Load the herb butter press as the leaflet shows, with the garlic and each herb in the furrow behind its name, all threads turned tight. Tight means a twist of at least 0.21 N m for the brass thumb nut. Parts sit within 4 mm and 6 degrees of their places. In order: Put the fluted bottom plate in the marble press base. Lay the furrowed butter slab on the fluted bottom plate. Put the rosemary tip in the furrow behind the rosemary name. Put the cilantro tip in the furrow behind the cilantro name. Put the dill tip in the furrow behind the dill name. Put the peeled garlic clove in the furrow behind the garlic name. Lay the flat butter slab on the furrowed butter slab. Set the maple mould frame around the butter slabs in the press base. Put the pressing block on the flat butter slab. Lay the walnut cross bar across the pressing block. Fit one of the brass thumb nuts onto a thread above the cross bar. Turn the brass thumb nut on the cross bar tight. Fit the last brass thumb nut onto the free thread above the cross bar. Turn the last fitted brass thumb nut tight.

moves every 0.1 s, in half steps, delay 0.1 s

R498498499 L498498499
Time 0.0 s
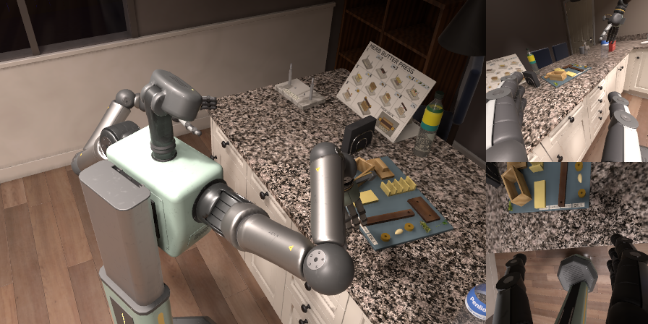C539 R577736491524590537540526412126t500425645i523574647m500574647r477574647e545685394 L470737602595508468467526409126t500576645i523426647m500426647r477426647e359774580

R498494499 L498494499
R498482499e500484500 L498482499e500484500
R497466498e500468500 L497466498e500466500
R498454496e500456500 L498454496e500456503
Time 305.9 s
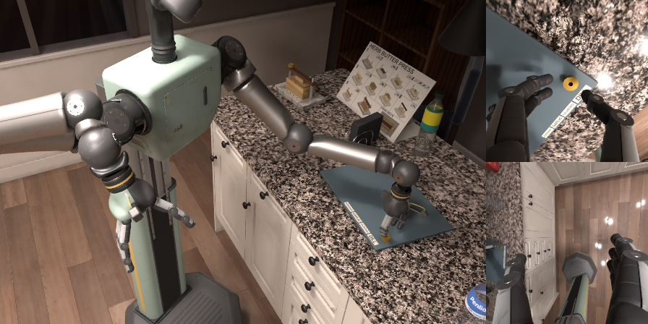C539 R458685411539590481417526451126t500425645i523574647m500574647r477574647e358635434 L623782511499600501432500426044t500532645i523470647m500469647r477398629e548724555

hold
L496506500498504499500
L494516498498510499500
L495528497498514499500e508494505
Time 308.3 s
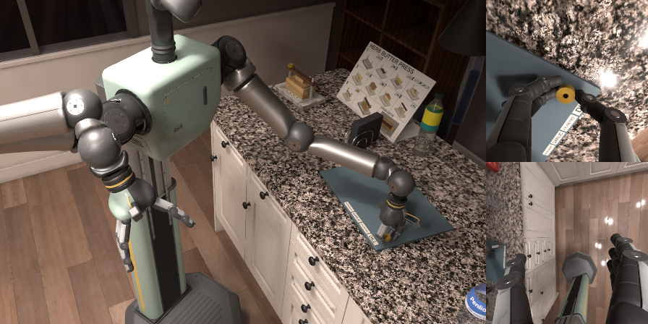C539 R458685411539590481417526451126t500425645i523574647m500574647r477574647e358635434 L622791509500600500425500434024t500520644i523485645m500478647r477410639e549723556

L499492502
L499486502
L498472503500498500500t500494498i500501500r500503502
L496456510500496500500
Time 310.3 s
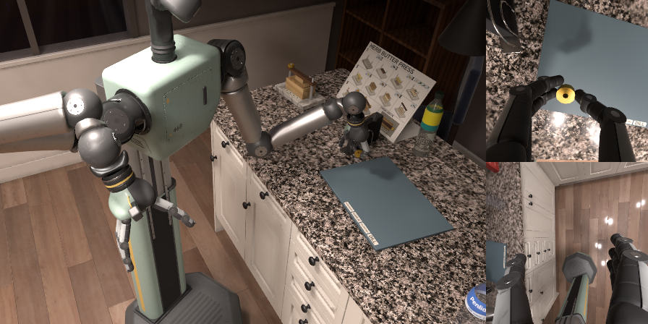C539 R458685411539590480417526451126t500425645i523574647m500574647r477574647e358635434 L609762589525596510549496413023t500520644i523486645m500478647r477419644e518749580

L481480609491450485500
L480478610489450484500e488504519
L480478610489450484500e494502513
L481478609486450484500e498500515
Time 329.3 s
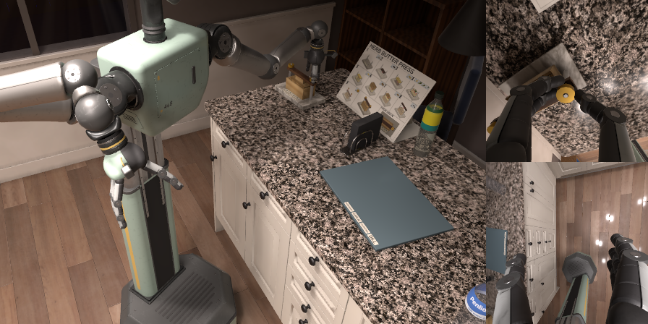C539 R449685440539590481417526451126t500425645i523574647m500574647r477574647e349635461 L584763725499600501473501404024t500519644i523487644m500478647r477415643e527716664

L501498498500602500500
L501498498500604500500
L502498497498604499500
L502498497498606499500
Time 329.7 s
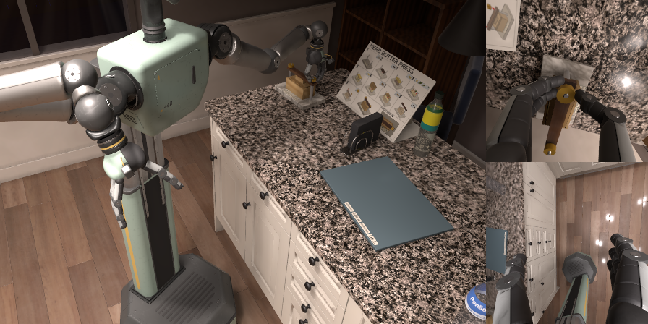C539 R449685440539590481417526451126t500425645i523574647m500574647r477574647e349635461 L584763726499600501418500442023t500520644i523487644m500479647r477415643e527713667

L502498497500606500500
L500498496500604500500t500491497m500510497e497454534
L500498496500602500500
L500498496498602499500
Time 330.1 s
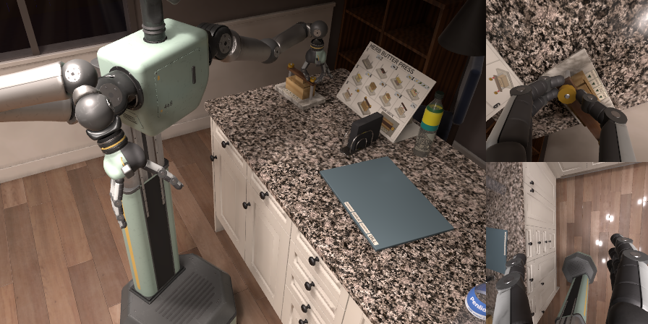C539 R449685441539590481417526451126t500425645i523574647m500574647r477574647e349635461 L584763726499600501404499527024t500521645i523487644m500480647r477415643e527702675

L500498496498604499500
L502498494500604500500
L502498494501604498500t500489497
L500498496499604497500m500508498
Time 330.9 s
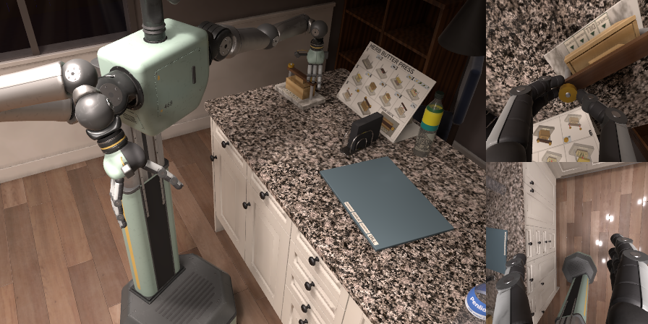C539 R449685441539590481417526451126t500425645i523574647m500574647r477574647e349635461 L584763726499600501518500598023t500523645i523487644m500481647r477415643e526692680

L499500494501604498500e497504501
L499498494500604500500e501502498
L500498496500606500500
L500500496501604498500e500500500
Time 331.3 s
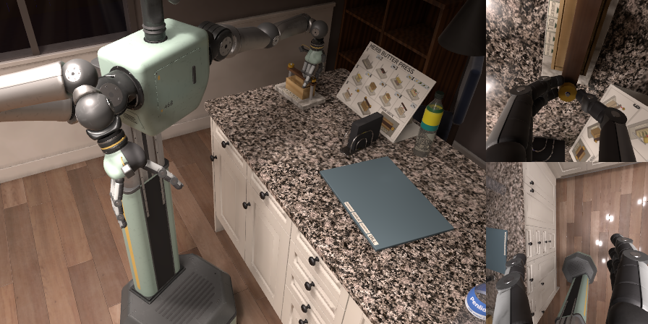C539 R449685441539590481417526451126t500425645i523574647m500574647r477574647e349635461 L585763726499600500583501556023t500522645i523487644m500481647r477415643e526691680

L498498496501596498500m500509497e498506499
L498498496500560500500
L498500496500520500500
hold
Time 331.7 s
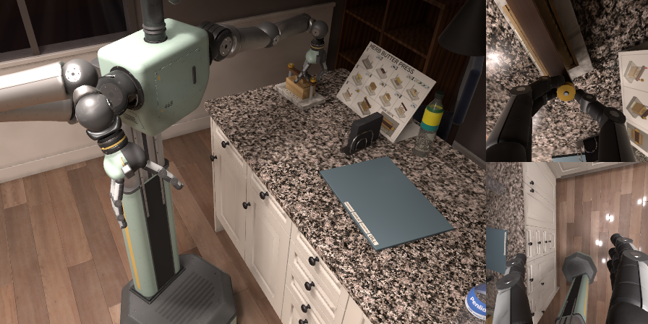C539 R449685440539590481417526451126t500425645i523574647m500574647r477574647e349635461 L585763726499600500600501503023t500520645i523487644m500479647r477415643e526691680

hold
L497496498500500500500
hold
hold
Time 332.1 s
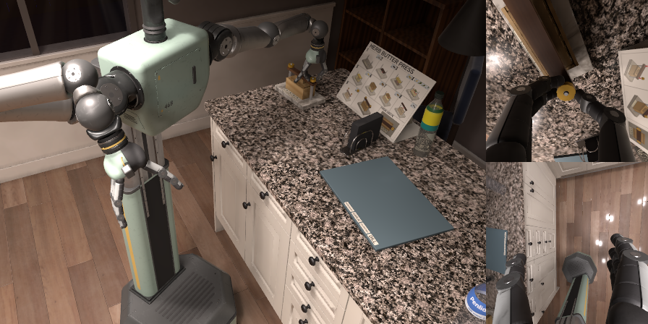C539 R449685440539590481417526451126t500425645i523574647m500574647r477574647e349635461 L585763726499600500600501501023t500520645i523487644m500479647r477415643e526691680

hold
L497498498t500495498m500507498r500498499
Lt500499500m500501500r500499500
L498498496500496500500t500501500i500499500m500499500
hold
Lt500501500i500498500m500499500r500501500
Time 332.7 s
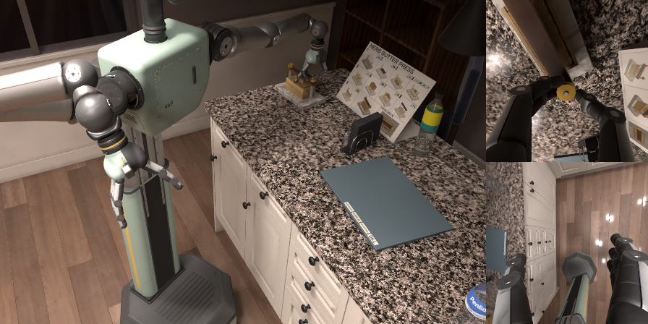C539 R449685440539590481417526451126t500425645i523574647m500574647r477574647e349635461 L585763725499600500600501502025t500521645i523487644m500478647r477415643e527691680

L497500501t500501500i500498500m500499500r500501501
Lt500505500i500494501m500496500r500499500
Lt500508499i500489501m500494499r500491494
Li500489501m500494499r500488491
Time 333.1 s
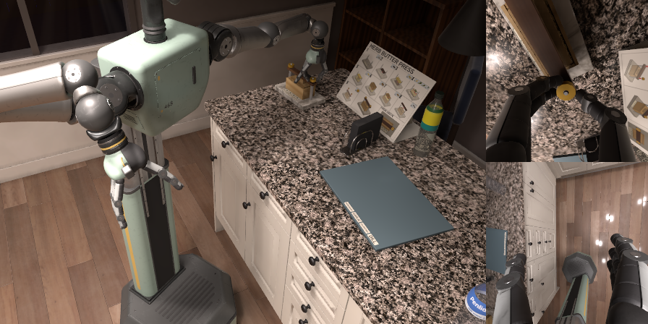C539 R449685440539590481417526451126t500425645i523574647m500574647r477574647e349635461 L585763725499600500600501503031t500524645i523483645m500475647r477414642e527691680

Lt500505500i500491501m500497500r500490493
Lm500499500
Lr500489491
L498496499501482498500r500493494
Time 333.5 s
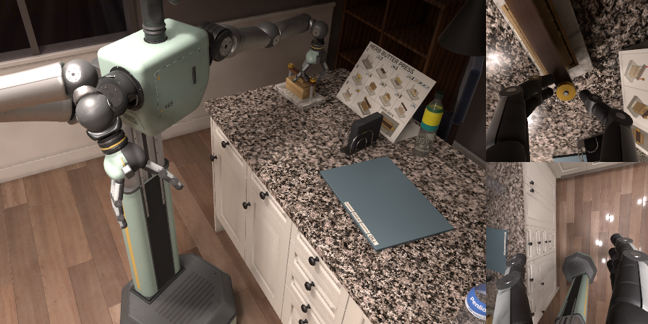C539 R449685440539590481417526451126t500425645i523574647m500574647r477574647e349635461 L585763725499600500600501503041t500529645i523473646m500471647r477406636e527691680

L498496499500436500500e498516496
L496498500500398500500r500496496
L497498498498386499500
L498496499500382500500e501520491
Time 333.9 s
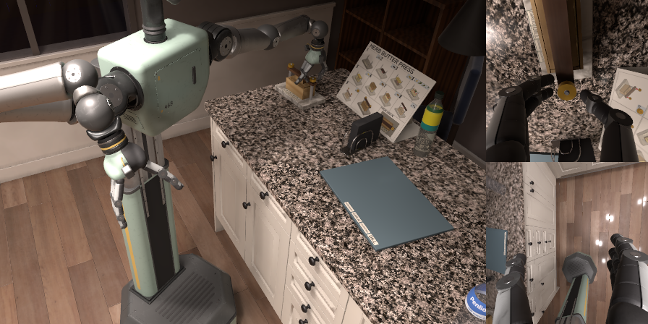C539 R449685440539590481417526451126t500425645i523574647m500574647r477574647e349635461 L585763725499600501590500544041t500530645i523472646m500471647r477401632e526694679

L498496499499382502500
L497496501499382502500e502534482
L497498501500384500500
L497500498500380500500
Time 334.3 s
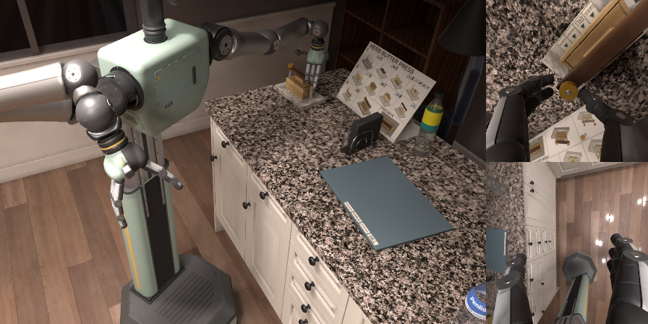C539 R449685440539590481417526451126t500425645i523574647m500574647r477574647e349635461 L585763725499600500512500599041t500530645i523472646m500471647r477401632e527701675

L498498499500384500500
L498498499500384500500
L497498501500384500500
L496498500500382500500
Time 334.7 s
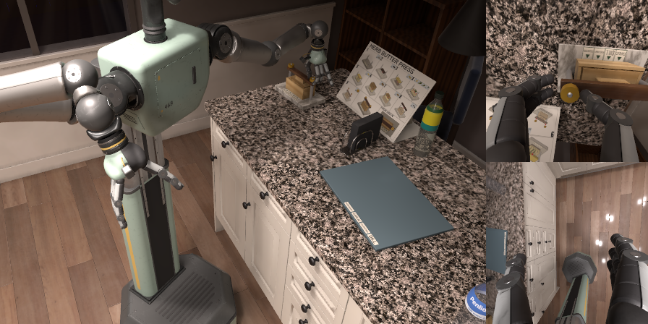C539 R449685440539590481417526451126t500425645i523574647m500574647r477574647e349635461 L585763725499600500430499571041t500530645i523472646m500471647r477401632e528710668

L496496500500384500500
L497498501500384500500
L497498501500386500500
L497498501500386500500
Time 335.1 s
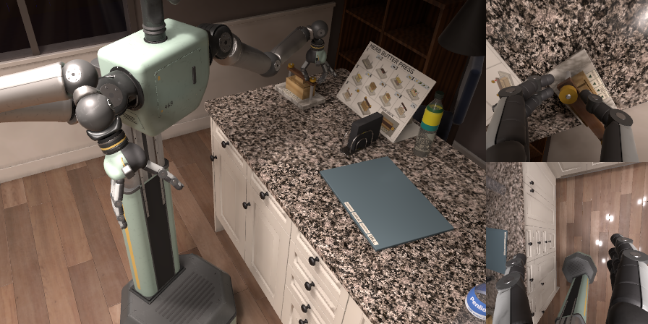C539 R449685440539590481417526451126t500425645i523574647m500574647r477574647e349635461 L585763725499600500401499490041t500530645i523472646m500471647r477401632e527717663

L496498502500384500500
L496498502500382500500
L497498501500382500500
L498498499500386500500
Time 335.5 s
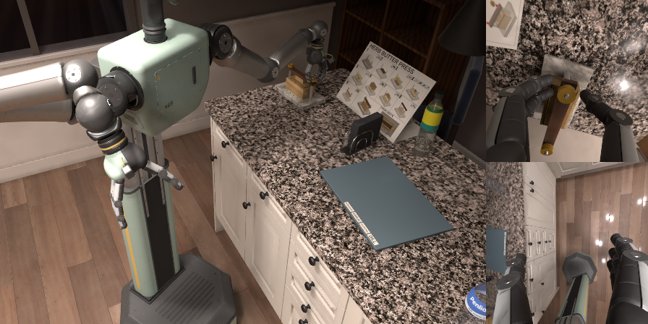C539 R449685440539590481417526451126t500425645i523574647m500574647r477574647e349635461 L585763725499600500445500417041t500530645i523472646m500471647r477401632e525720661

L497498501500384500500
L497498501500384500500
L497498501500384500500
L494496501500382500500
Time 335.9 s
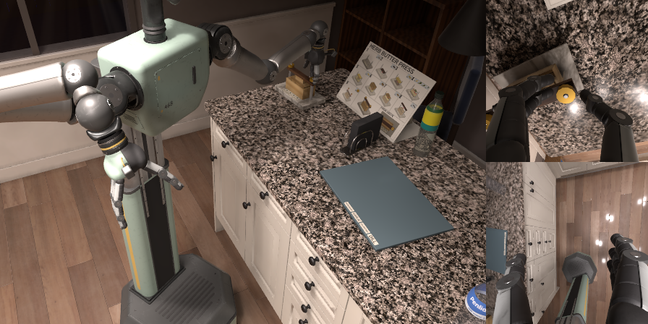C539 R449685440539590481417526451126t500425645i523574647m500574647r477574647e349635461 L585763725500600500530500405041t500530645i523472646m500471647r477401632e524721661

L494496501500384500500
L497498501500384500500
L497498501500384500500e504492505
L497498501500384500500
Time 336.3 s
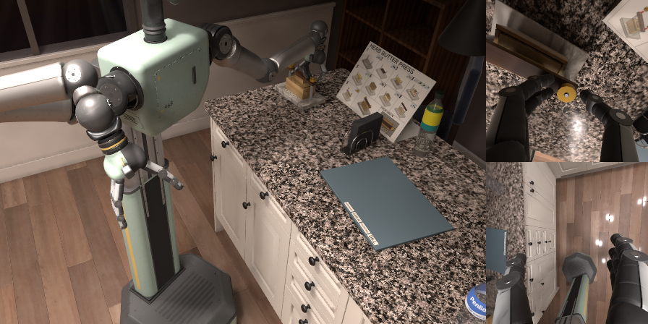C539 R449685440539590481417526451126t500425645i523574647m500574647r477574647e349635461 L585763725500600500588500453041t500530645i523472646m500471647r477401632e525720663

L496498500500384500500
L496496500500382500500
L496498500500382500500
L497498501500402500500
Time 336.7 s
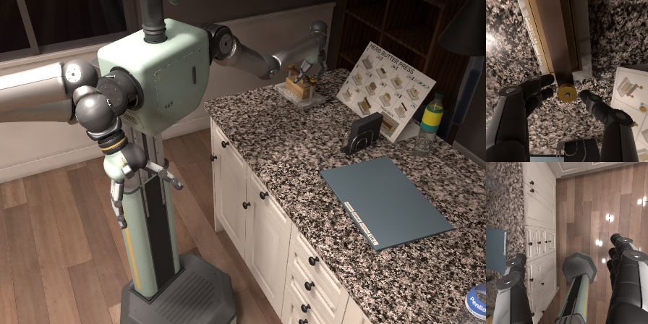C539 R449685440539590481417526451126t500425645i523574647m500574647r477574647e349635461 L585763725500600500592500539041t500530645i523472646m500471647r477401632e526717664

L497498501500446500500
L497496501500486500500
hold
hold
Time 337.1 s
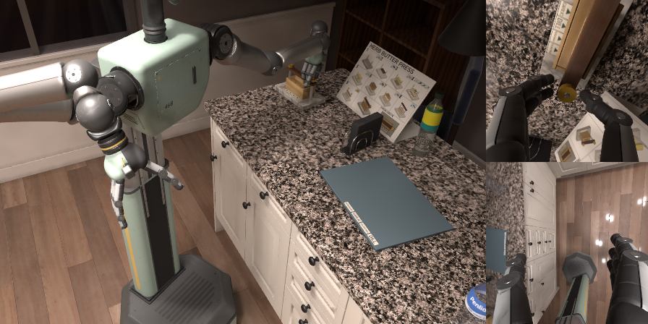C539 R450685440539590481417526451126t500425645i523574647m500574647r477574647e349635461 L585763725500600501566500576041t500530645i523472646m500471647r477401632e529713665

L497500498t500497500i500502500m500503500r500497497
L499502497t500493500i500506500m500506500
Lt500490500i500509500m500509500
L498498499500508500500t500495500i500510500m500511500
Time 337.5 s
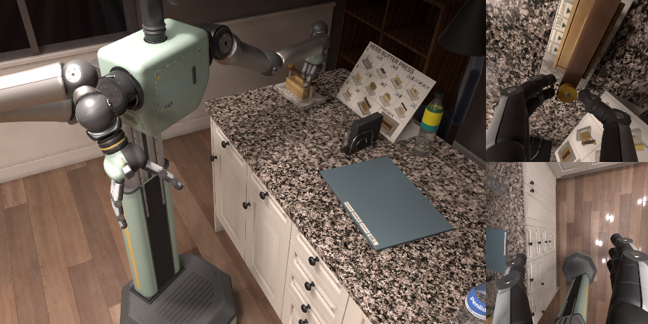C539 R449685440539590481417526451126t500425645i523574647m500574647r477574647e349635461 L585764725499600500566500575033t500526645i523475646m500475647r477401633e529714665

L497496501500544500500t500494500i500504500m500505500
L496498500500584500500t500500499i500504501m500501500
L497498501500602500500t500495499i500501500m500503499
L497498501500604500500t500492497i500503498m500507497r500499499
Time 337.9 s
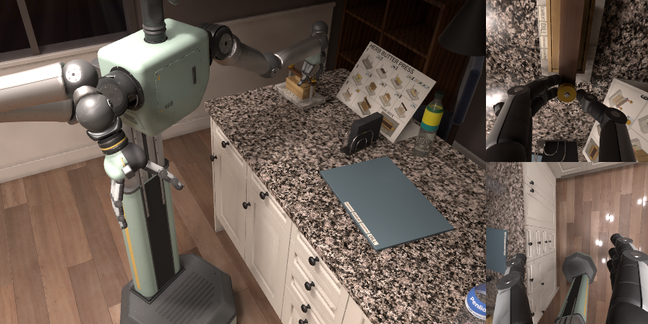C539 R449685440539590481417526451126t500425645i523574647m500574647r477574647e349635461 L585763725499600500591500541026t500523645i523482647m500479647r477402633e528715664

L498498499500604500500t500489497i500505498m500509497r500503502
L498498499500604500500i500504498r500505504
L498498499500602500500i500503499m500511497r500505504
L497496501501604498500r500503502
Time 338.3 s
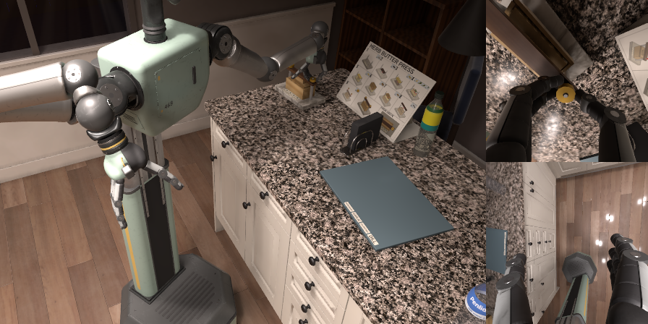C539 R449685440539590481417526451126t500425645i523574647m500574647r477574647e349635461 L585764725499600500590501456024t500519645i523487644m500478647r477408638e525720662

L497498501499604497500m500513496
L500498500500604500500i500501500r500502501
L500498500500602500500r500503502
L500498500500602500500r500504502
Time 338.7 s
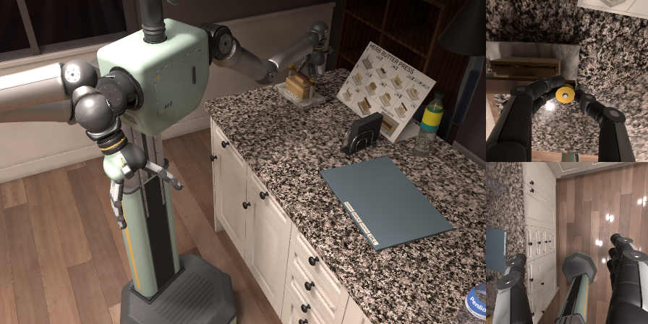C539 R449685440539590481417526451126t500425645i523574647m500574647r477574647e349635461 L585764725499600501531501405023t500519645i523488644m500478647r477411640e524721661

L502498501500604500500
L502498501498606499500
L503498499498602499500r500504502
L503498499501604498500r500505502
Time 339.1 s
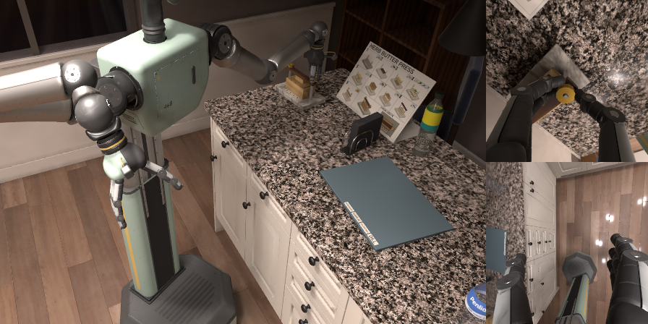C539 R449685440539590481417526451126t500425645i523574647m500574647r477574647e349635461 L584764725499600500464500407023t500519645i523488644m500478647r477415642e525721661

L504498498501604498500e512484508
L504498498500604500500r500504502
L504498498498604499500
L503498495498606499500
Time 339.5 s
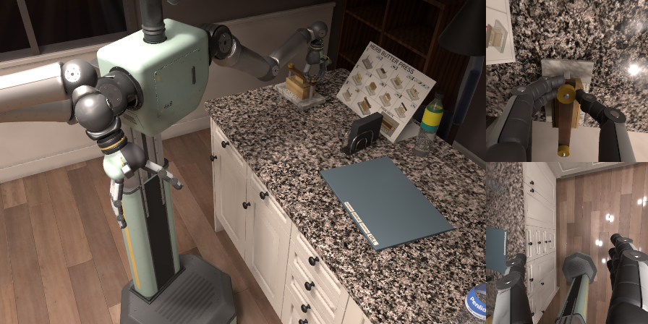C539 R449685440539590481417526451126t500425645i523574647m500574647r477574647e349635461 L584764726499600501409500459023t500520645i523488644m500480647r477420644e526719663

L503498495500604500500m500510497r500502501
L503498495500602500500
L502498494500604500500
L502498494500606500500
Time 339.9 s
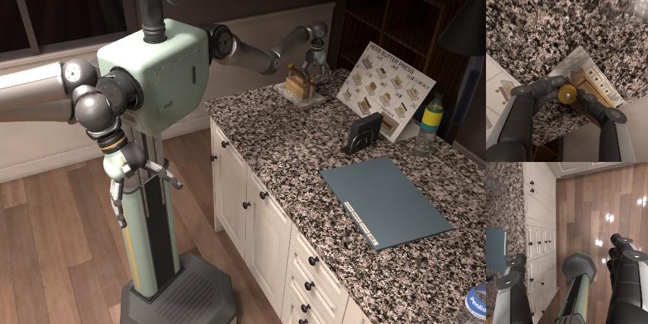C539 R449685441539590481417526451126t500425645i523574647m500574647r477574647e349635461 L585764726499600501411499545024t500522645i523488644m500481647r477422645e528712667

L502498494498604499500
L502498494498602499500
L502498494500604500500t500488496m500507498
L502498494500604500500
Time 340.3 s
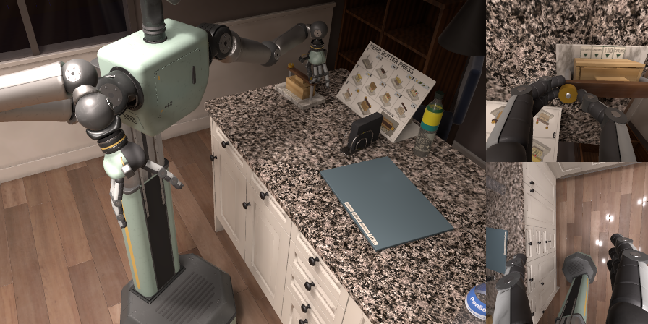C539 R449685441539590481417526451126t500425645i523574647m500574647r477574647e349635461 L585764726499600501461499592023t500523646i523488644m500482647r477422645e527707671

L502498494498602499500
L502498494498604499500
L500498493500604500500
L500498493500604500500
